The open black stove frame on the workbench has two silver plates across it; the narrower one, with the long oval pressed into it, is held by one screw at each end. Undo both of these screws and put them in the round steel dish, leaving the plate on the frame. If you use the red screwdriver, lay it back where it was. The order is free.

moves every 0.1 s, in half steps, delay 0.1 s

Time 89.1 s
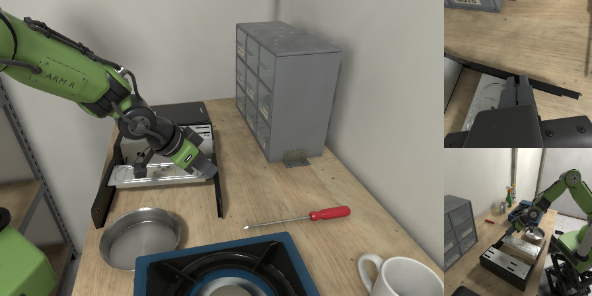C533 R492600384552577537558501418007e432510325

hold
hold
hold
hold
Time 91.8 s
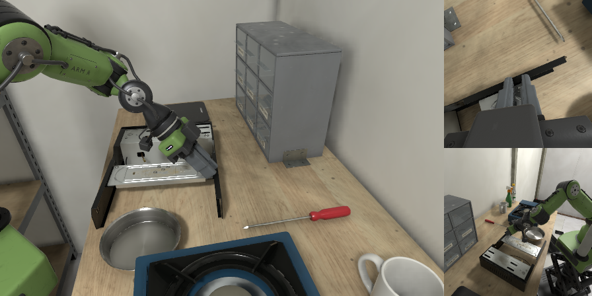C533 R492600382562577487479500402013e425521353

R498498496498530500500
hold
R498498498500504498500
R498496496
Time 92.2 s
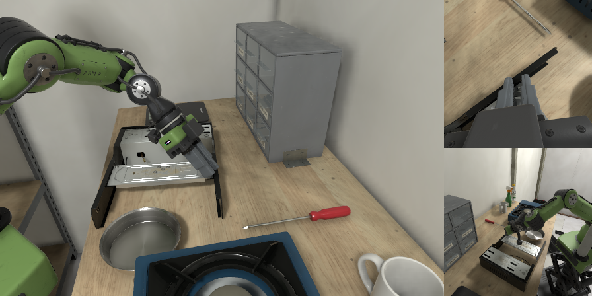C533 R492600382559577476462500407013e424526359

hold
R500498498500500500487
R500498498
hold
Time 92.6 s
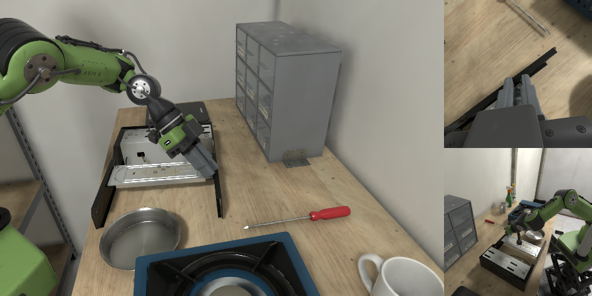C533 R492600382559577475462500408011e424527359

hold
hold
hold
R498496498500490500500
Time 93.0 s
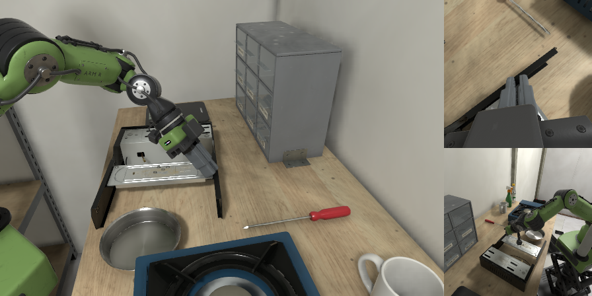C533 R492600382559577475462500408007e424526359

R498496500500474500500
R498496500500464500500
R498496500500462500500
R498496502500462500500
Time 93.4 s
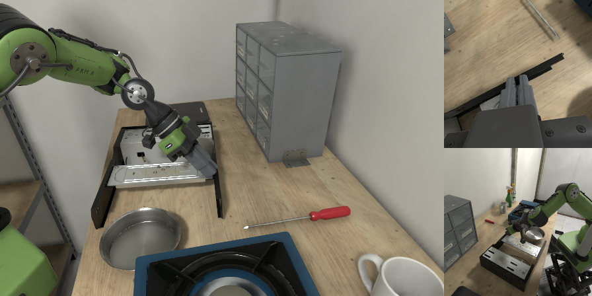C533 R492600382563577490484500401007e426519350

R498498502500462500500e516476454
R498498502500462500500
R498498502500462500500
R498498500500462500500
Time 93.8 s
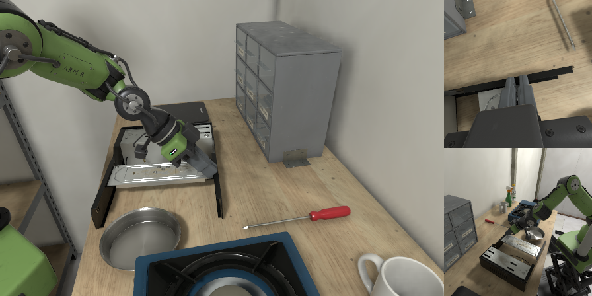C533 R492600383564577509514500401007e428514340

R496498500500462500500
R496498500498462500500
R496498502498462500500
R496498502500462500500
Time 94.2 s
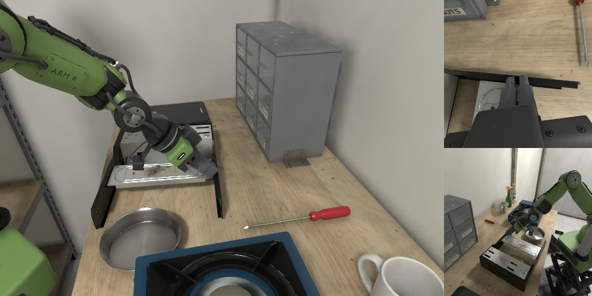C533 R492600384558577527542500409007e431511331

R496498502500462500500
R496496500500470500500
hold
hold
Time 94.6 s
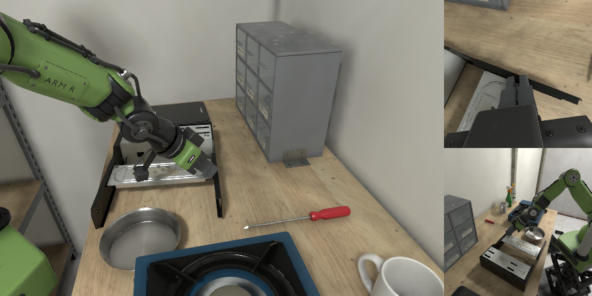C533 R492600384551577539560501420007e433510324

R498496498500500498500
hold
hold
R498496498500500500510
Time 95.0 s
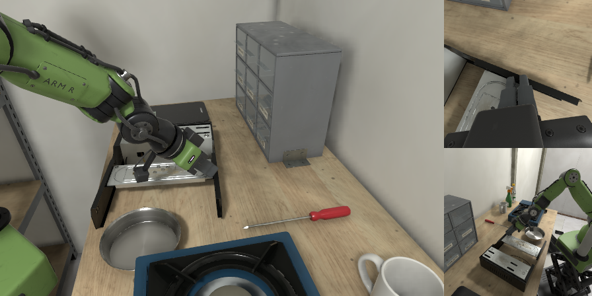C533 R492600384551576539560501420007e433510324

R498496498500500500506
hold
hold
R498498500
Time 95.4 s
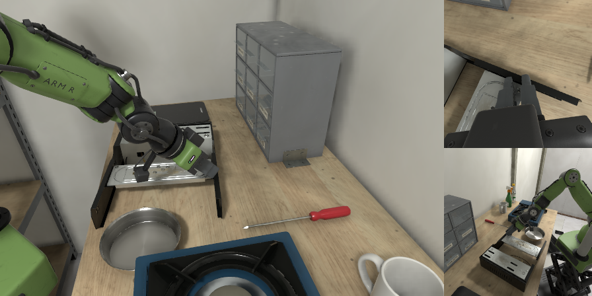C533 R492600384551576539560501420013e432510324

R498498500
R498498498498508500500
R498498498498524500500
R498498498500536500500
R500498498500540498500
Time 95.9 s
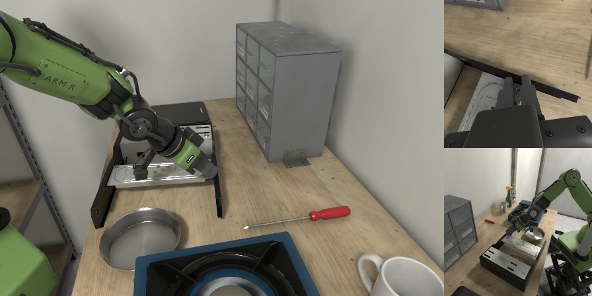C533 R492600384555577532550500413013e431510329

R500498496500540498500
R498496496500540500500
R497496494500538500500
R498496496500538500500
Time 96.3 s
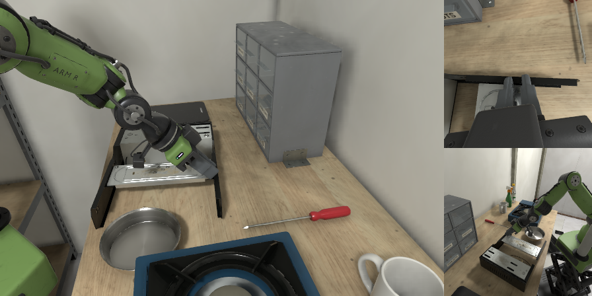C533 R492600383562577515522501403013e429513338

R498498496500540500500
R498498496498540498500
R497498494498538498500
R498498496500538500500
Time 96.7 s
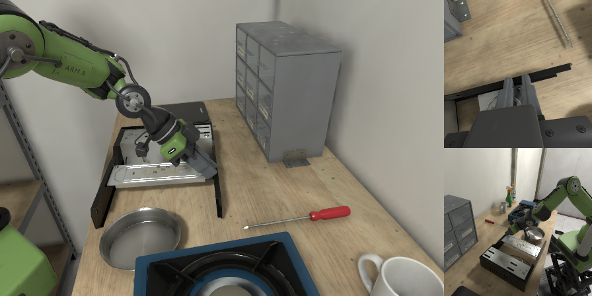C533 R492600383564577496493500400013e427518348

R498496496500538500500
R498498496500538500500
R498498496500530500500
hold
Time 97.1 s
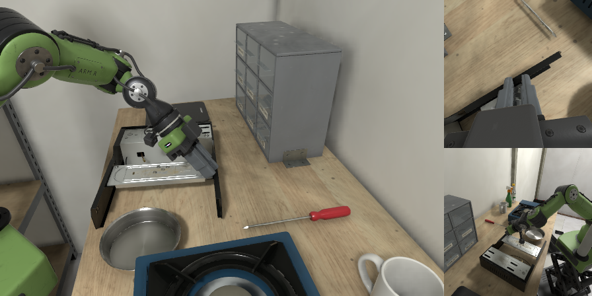C533 R492600382560577478465500406013e425525357

R498498496498504498500
hold
R498498500500500500500
hold
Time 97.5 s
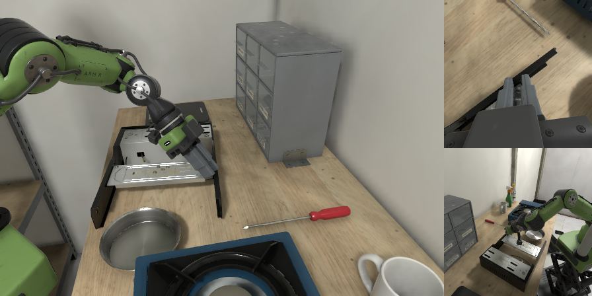C533 R492600382559577475462500408013e425526359

hold
hold
R498496498500500500487
hold
hold
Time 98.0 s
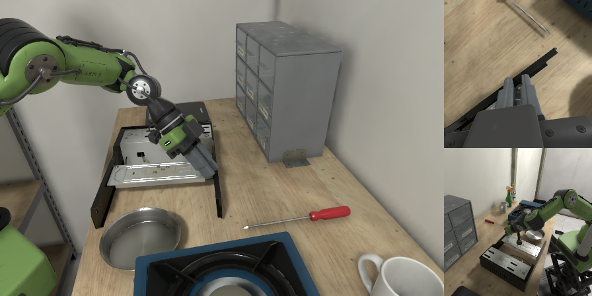C533 R492600382559577475462500408011e425526359

hold
R498498498500496500500
R500498500500484500500
R498498500500470500500
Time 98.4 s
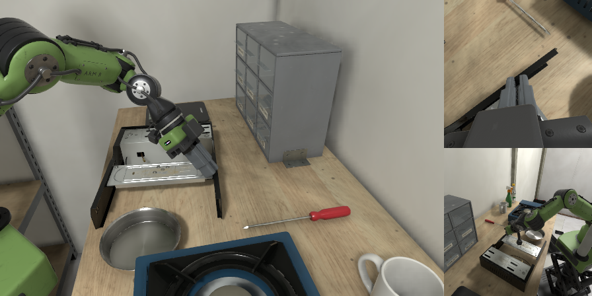C533 R492600382560577477464500407007e425525357

R498498500502462500500
R498498500500460500500
R498498500500462500500
R498498500500462500500
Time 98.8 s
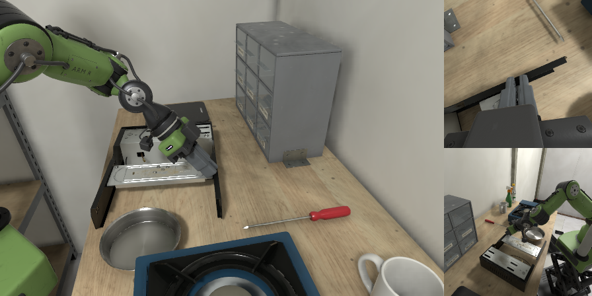C533 R492600383564577495492500400007e427516347

R498498500498462500500
R498498502498462500500
R498498502500462500500
R498498502500462500500
